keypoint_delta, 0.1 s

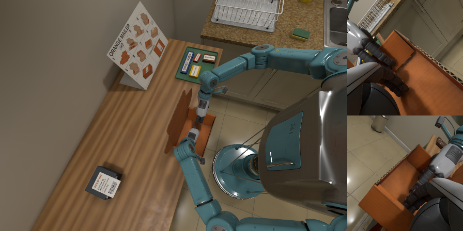R 98 823 335, 3 100 6, -37 7 -93, 44, tips 16 20 124, 21 77 125, 4 80 125. L 39 845 207, -7 100 4, -37 1 -93, 64, tips 15 -8 124, 21 -86 125, 4 -89 125. Base. Camera 1762, -6 92 38, 100 7 0

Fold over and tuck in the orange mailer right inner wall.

R496505500496501492502499505t500503499i500494500m500497499 L499512495500500498504498506t500502501i500498500m500500500 B500500500
